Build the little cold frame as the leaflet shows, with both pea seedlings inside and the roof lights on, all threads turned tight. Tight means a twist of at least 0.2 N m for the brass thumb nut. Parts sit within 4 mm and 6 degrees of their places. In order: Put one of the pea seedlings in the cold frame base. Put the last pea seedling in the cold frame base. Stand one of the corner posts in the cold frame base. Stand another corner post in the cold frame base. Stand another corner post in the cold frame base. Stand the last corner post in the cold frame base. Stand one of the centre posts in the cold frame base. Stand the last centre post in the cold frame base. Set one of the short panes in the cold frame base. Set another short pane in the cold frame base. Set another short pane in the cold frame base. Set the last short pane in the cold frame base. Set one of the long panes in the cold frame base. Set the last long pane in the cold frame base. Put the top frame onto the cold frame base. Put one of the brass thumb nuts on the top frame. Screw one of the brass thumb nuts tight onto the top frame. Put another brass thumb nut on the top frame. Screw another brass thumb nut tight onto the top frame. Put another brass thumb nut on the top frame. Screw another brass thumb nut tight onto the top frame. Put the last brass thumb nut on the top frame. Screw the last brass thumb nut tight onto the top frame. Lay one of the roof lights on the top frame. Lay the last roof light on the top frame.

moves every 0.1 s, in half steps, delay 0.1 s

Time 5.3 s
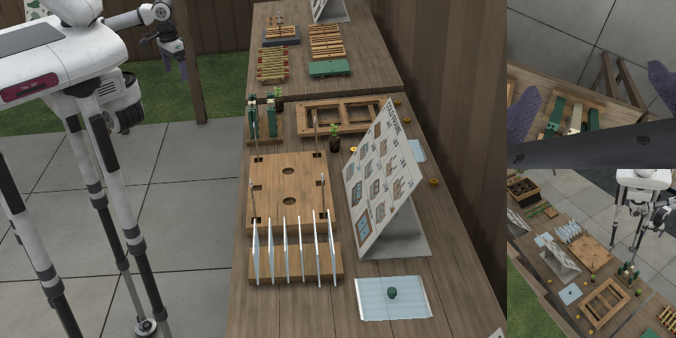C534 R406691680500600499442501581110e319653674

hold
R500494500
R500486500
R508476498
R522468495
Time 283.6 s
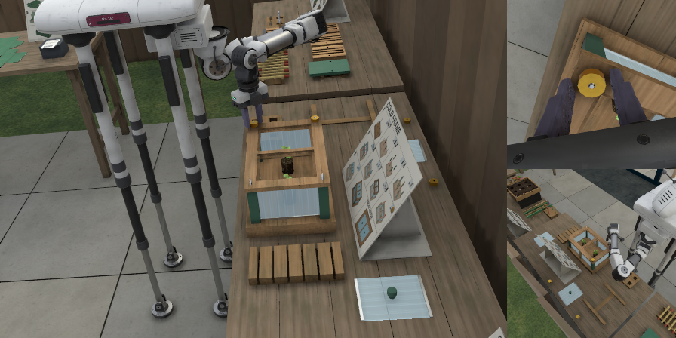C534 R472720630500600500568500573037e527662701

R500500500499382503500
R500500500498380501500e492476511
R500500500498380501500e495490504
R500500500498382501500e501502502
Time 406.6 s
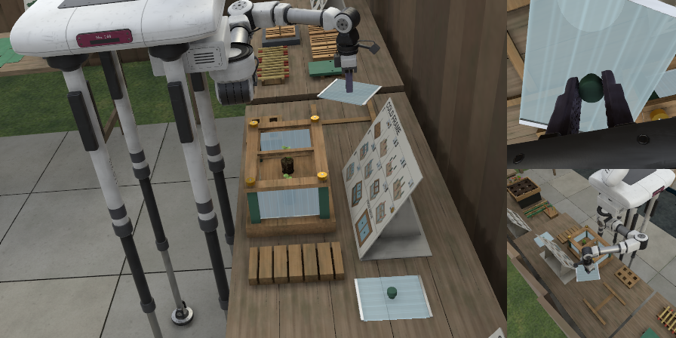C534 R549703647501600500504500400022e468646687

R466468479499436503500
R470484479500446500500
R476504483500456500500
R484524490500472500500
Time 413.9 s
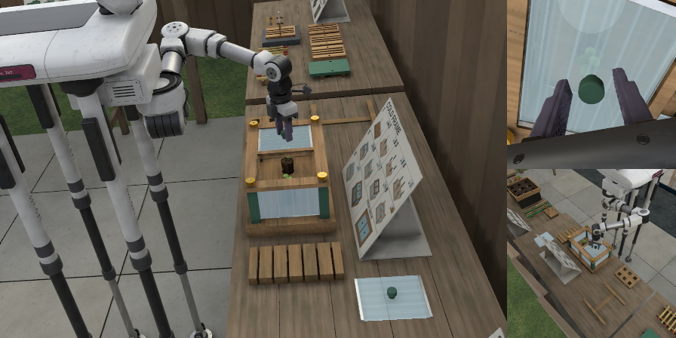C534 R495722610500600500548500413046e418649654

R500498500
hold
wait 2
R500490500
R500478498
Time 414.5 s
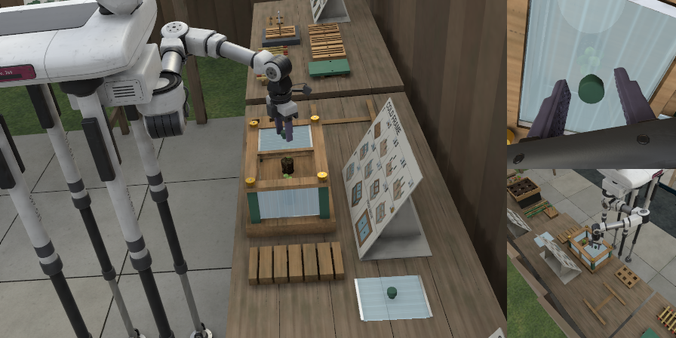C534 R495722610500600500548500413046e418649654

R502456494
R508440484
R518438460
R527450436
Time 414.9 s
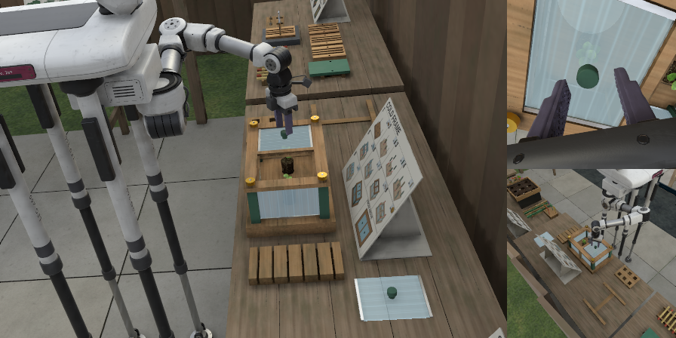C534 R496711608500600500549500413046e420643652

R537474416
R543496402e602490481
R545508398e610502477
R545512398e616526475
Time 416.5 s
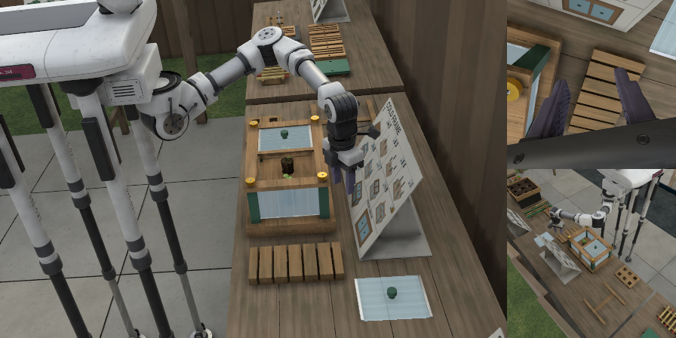C534 R533715522500600501549501413046e496647600

R545512398
R547512397
R547518397
R545526402
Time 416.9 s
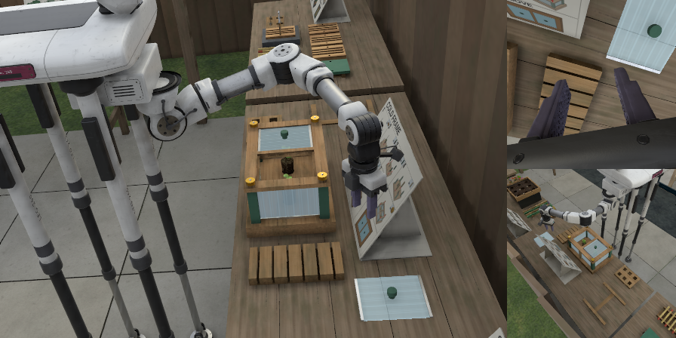C534 R543718500499600501549501413046e504652577

R541544410
R539564422498500498500
R529582440
R522590460
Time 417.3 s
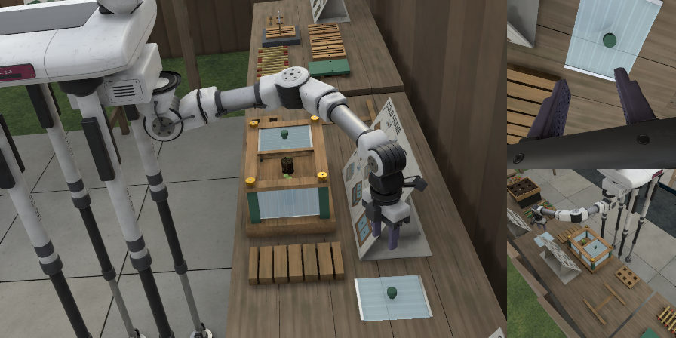C534 R551729481500600501549501413046e505661557

R514580480
R506562492
R504538500
R502518502
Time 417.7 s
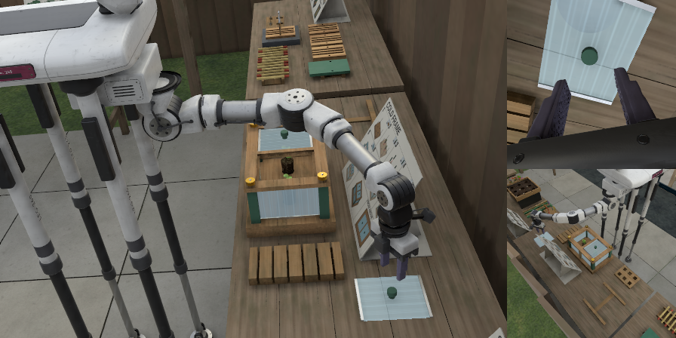C534 R553744477500600500548500413046e505669552

R500506502
hold
hold
hold
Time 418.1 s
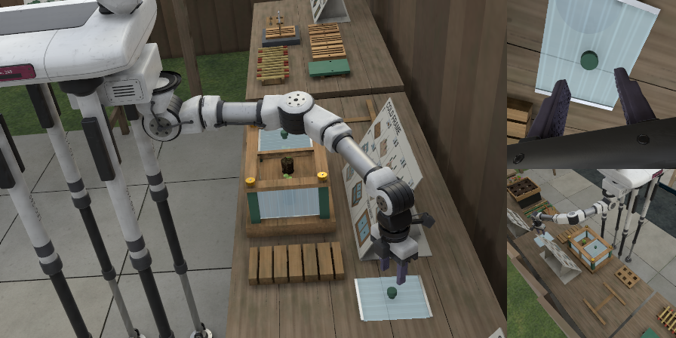C534 R553745477500600500548500413046e505669552

hold
R500508500
R502518502500502502500
R502536504
R502548504
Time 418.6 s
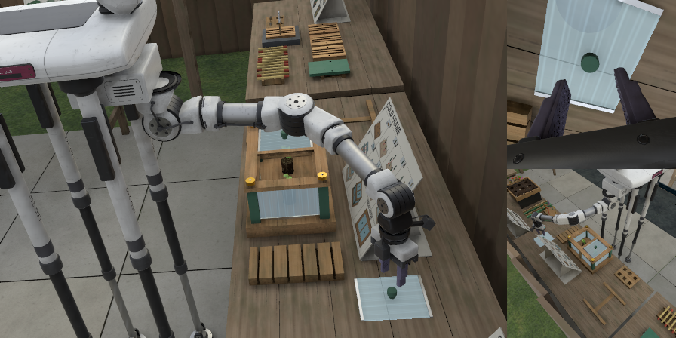C534 R553749478499600500548501412046e505672552

R500554502
R500552500
R500544500
R500534500
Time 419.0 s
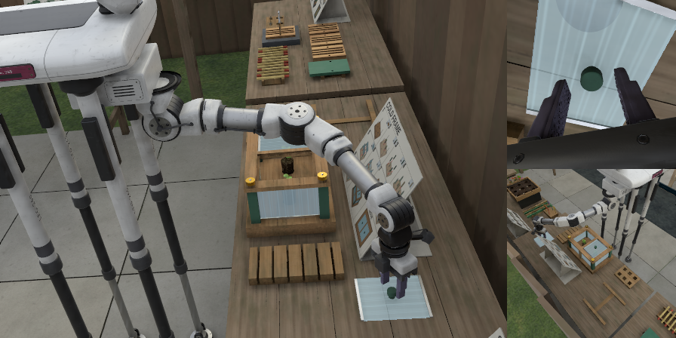C534 R553760478499600500548501412046e505677550

R500520500500500500500
R500510500
R500504500
hold
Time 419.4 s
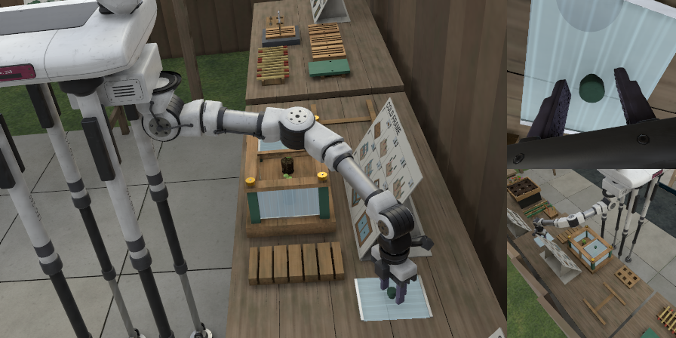C534 R553763478499600500548501412046e504679549

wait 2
R500500500500500500460
R500500500500500500460
R500500500500500500460
R500500500500500500460
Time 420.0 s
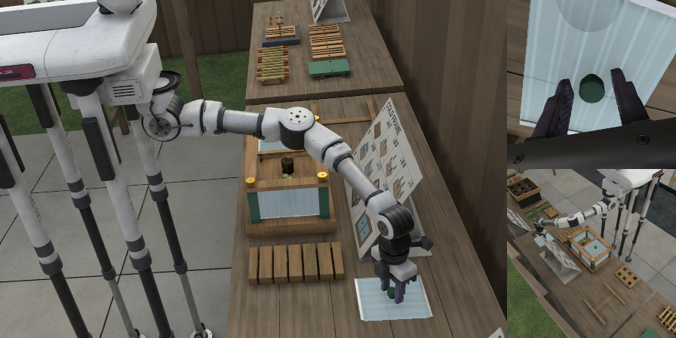C534 R553763478499600500548501412025e504679549

hold
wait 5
R500490500
R500476500
R500452502
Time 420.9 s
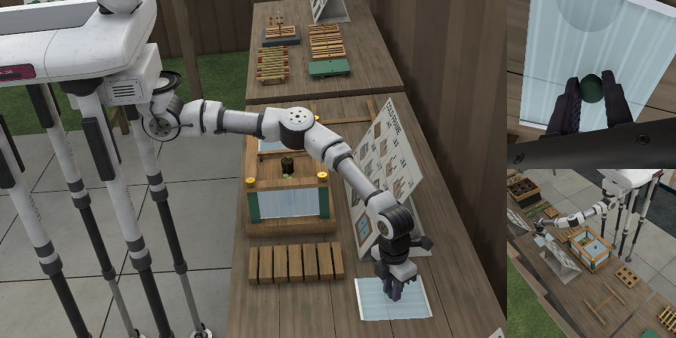C534 R553762478499600500548501412022e505678550

R500432500
R500408500
R498396502
R496390506
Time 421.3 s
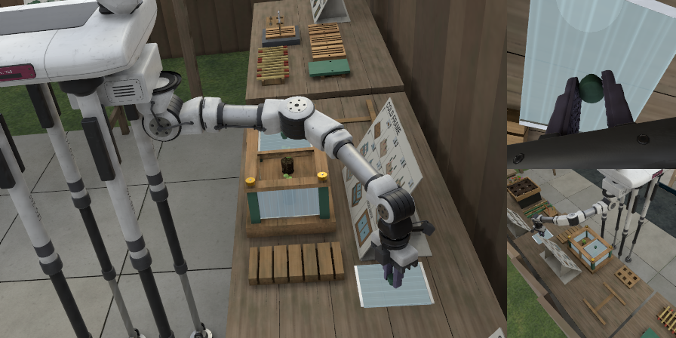C534 R553746478500600500548500412022e505668553

R490390512
R484392524
R476398536
R467408550
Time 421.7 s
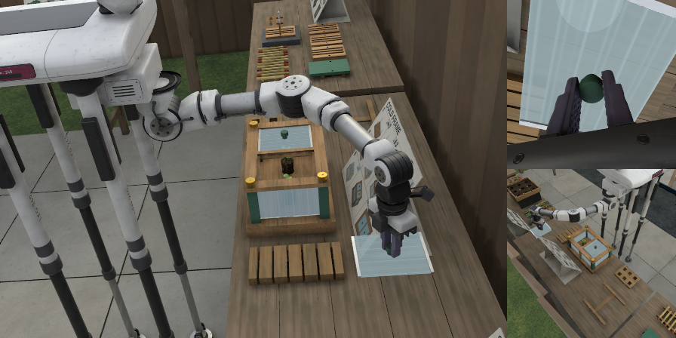C534 R551722482500600500548500412022e505655561

R459422564
R451440579
R445456587
R443472593
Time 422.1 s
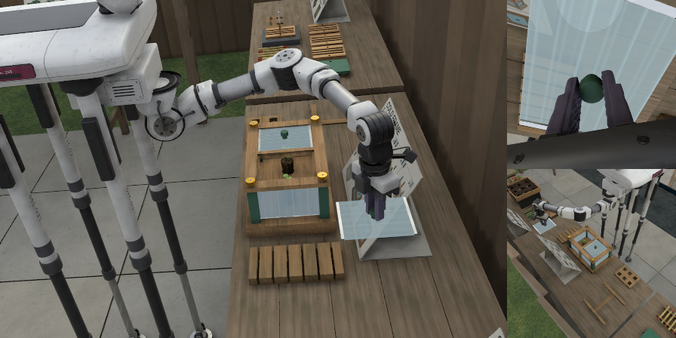C534 R542707496500600500548500412022e502644580

R441486595502500502500
R439496597e461488602
R437502597e455494602
R439504599e449494599
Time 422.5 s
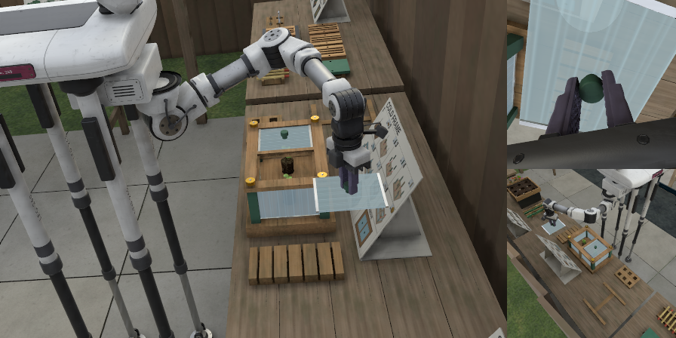C534 R529704516500600500548500412022e493641602

R439502597500500500500e441494597
R439502597
R439504597
R439504597
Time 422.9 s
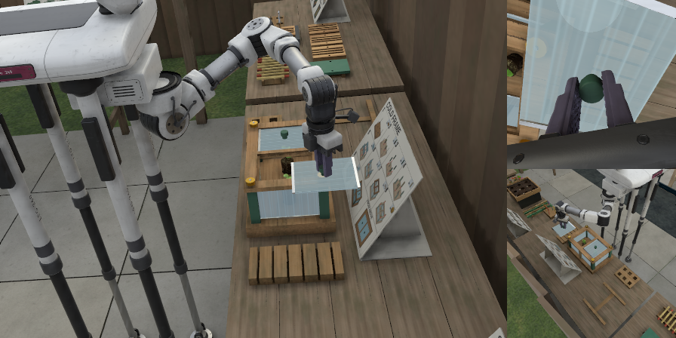C534 R515704540501600500548500412022e479640623

R439504597
R439502595
R441504593
R447516585
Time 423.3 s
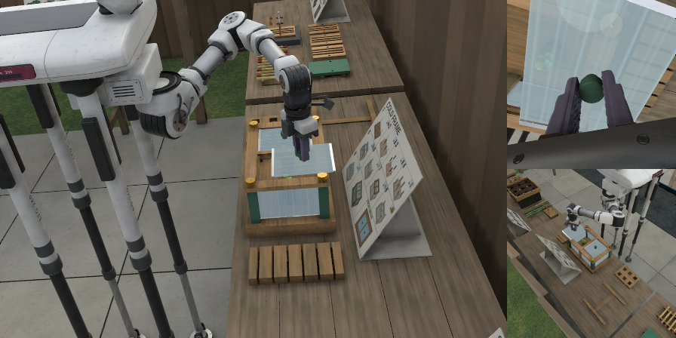C534 R503704557500600500548499412022e460641640

R457532570e421530551
R472542546e452532531
R486544522e478526518
R496532508
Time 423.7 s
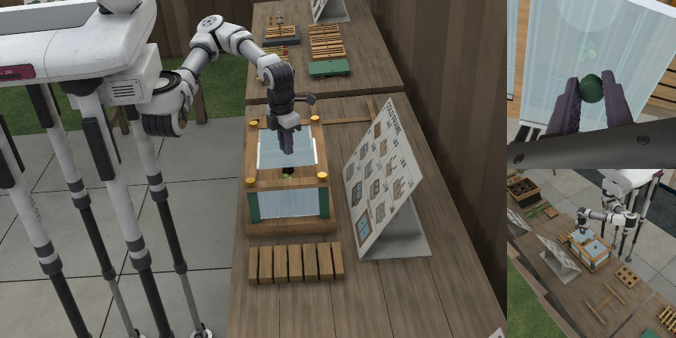C534 R495711570500600499548499412022e448647647

R500518502
R500506500
hold
hold
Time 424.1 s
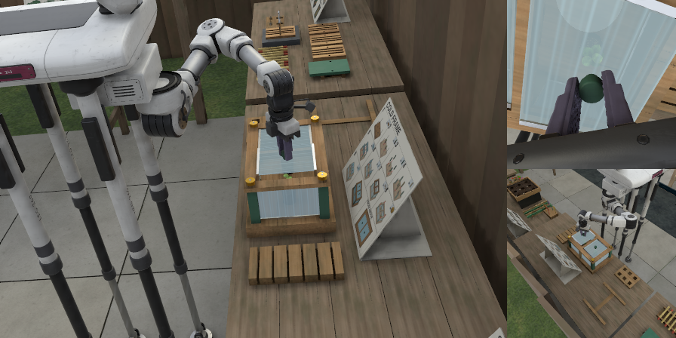C534 R495714571500600500548500412022e448648648

R498504502
R496512504498498502500
R498520502
R500524502500500502500
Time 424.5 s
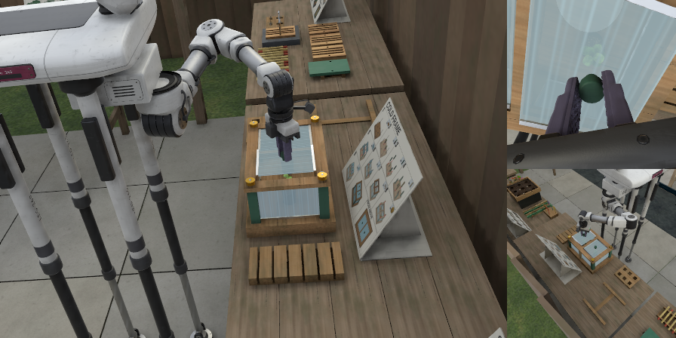C534 R495717571499600499549499413022e448649648

R500524500
R500520500
R500514500
R500508500
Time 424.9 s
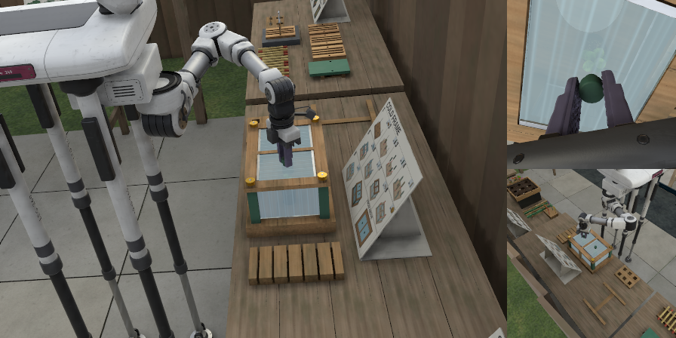C534 R495721571499600499548500412022e449651648

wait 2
R500502500500500500540
R500502500500500500540
R500502500500500500540
R500502500500500500540
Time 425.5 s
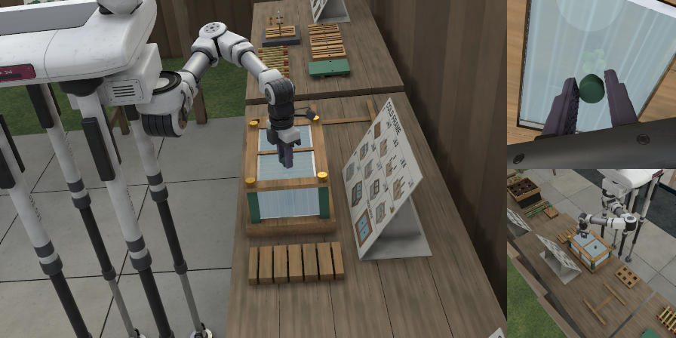C534 R495722571499600499548500412049e449651648

R500500500500500500540
R500500500500500500534
hold
hold
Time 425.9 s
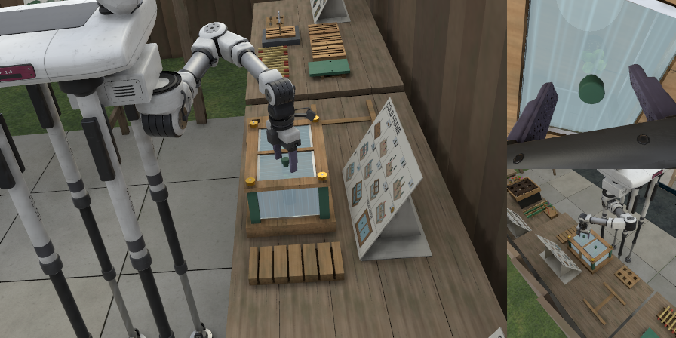C534 R495722571499600499548500412089e449651648

hold
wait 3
R500492500
R498480500
R498458500
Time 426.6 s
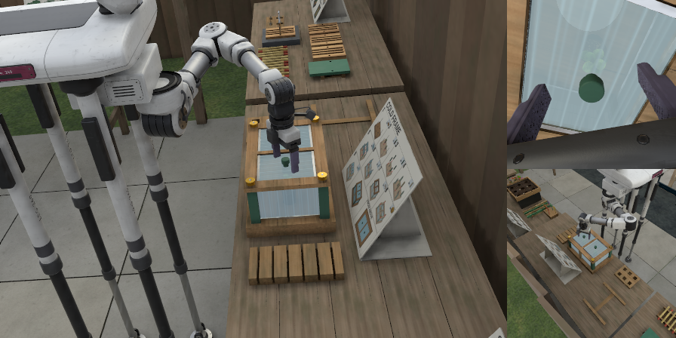C534 R495720571499600499548500412090e448650648

R500438500
R502418500502500498500
R500408500
R500404500e488464492
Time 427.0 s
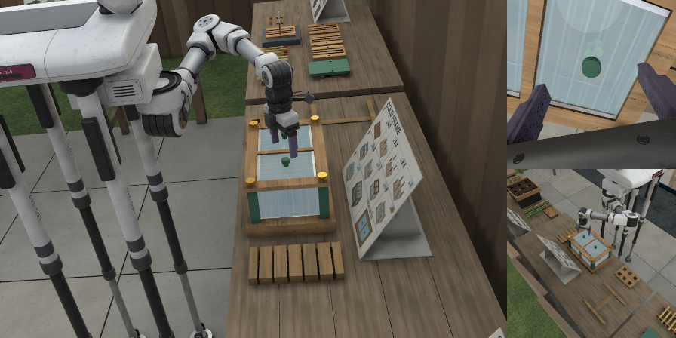C534 R495700571500600500548500412090e445642647

R500408500e492470492
R500426500
R500448500
R500468500502500500500
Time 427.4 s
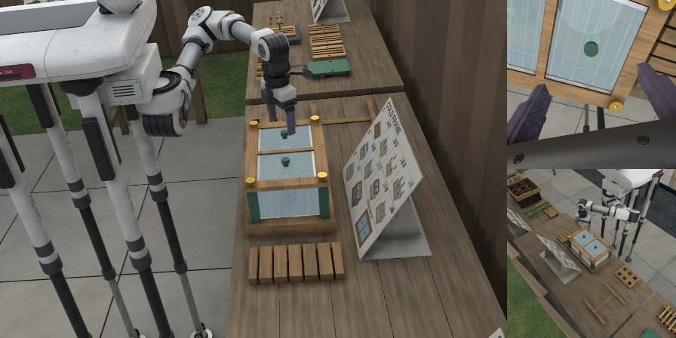C534 R495687571500600500548500412090e444636645

R502484500
hold
hold
hold
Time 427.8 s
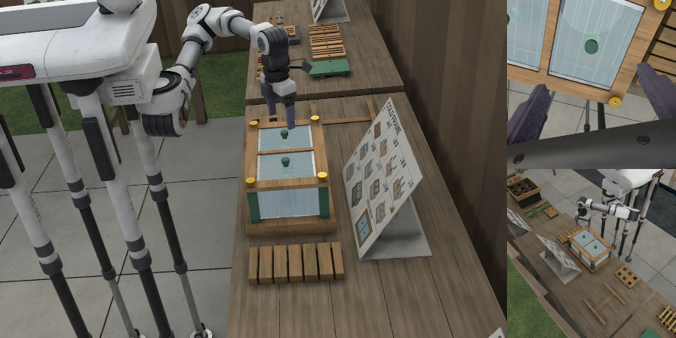C534 R495685571500600500548500412090e444635645

hold
hold
hold
hold
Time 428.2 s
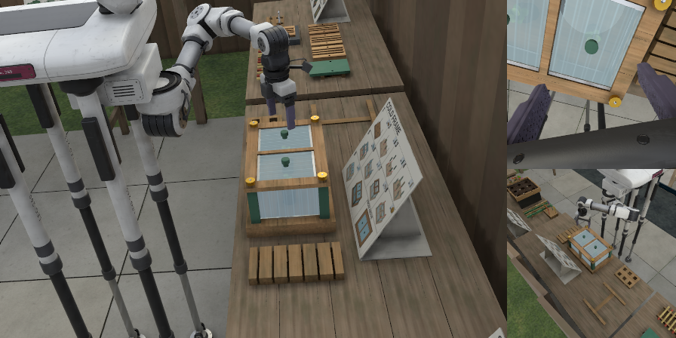C534 R495685571500600500548500412090e444635645

hold
hold
hold
hold
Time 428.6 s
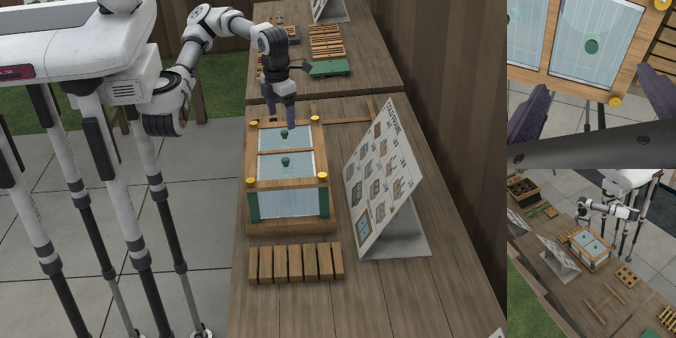C534 R495685571500600500548500412090e444635645

done
